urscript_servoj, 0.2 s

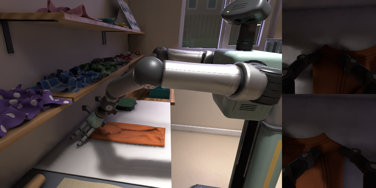R joints 99 10 -125 72 -39 -13 -123, 760 -51 786, 58 9 -81, 14 -99 0, 30, tips 0 -25 145, 23 103 129, 0 23 146, -23 102 130. L joints 98 11 -125 70 -39 -12 -125, 771 68 783, 59 -7 -80, -13 -99 -1, 30, tips 0 25 145, 23 -101 131, 0 -23 146, -23 -101 131. Torso joints 623. Base. Camera 364 789 1268, 15 -93 -32, -99 -17 2
servoj([1.7197, 0.1780, -2.1903, 1.2596, -0.6884, -0.2215, -2.1480]) # right
rq_move(194) # right
set_thumb([0.000, -0.025, 0.145]) # right
set_index([0.023, 0.103, 0.129]) # right
set_middle([0.000, 0.023, 0.146]) # right
set_ring([-0.023, 0.102, 0.130]) # right
servoj([1.7040, 0.1927, -2.1891, 1.2224, -0.6807, -0.2151, -2.1837]) # left
rq_move(193) # left
set_thumb([0.000, 0.025, 0.145]) # left
set_index([0.023, -0.101, 0.131]) # left
set_middle([0.000, -0.023, 0.146]) # left
set_ring([-0.023, -0.101, 0.131]) # left
set_torso([0.623])
set_base([0.000, 0.000, 0.0000])

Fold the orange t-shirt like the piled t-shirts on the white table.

servoj([1.7092, 0.1742, -2.1961, 1.2481, -0.6761, -0.2220, -2.1559]) # right
set_ring([-0.023, 0.103, 0.129]) # right
servoj([1.6713, 0.2072, -2.1474, 1.2104, -0.6906, -0.2390, -2.2240]) # left
set_index([0.023, -0.104, 0.128]) # left
set_ring([-0.023, -0.103, 0.128]) # left
set_torso([0.625])
set_base([0.000, 0.000, 0.0004])
